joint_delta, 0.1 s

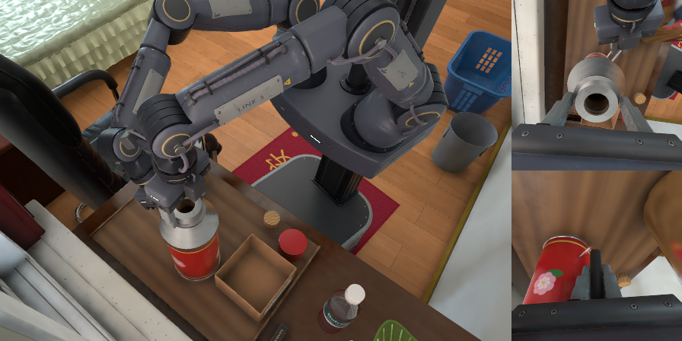R joints 5 77 36 53 -27 73 -98, 569 13 111, -28 44 -85, -84 -54 0, 17. L joints -28 52 -27 59 1 76 119, 597 102 283, 0 0 -100, -95 -32 0, 72. Torso joints 551. Base. Camera 724 427 889, -38 -42 -82, -78 62 5

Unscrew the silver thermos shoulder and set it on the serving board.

R500500500499500501500490 L528490560499454500244500 B500500500
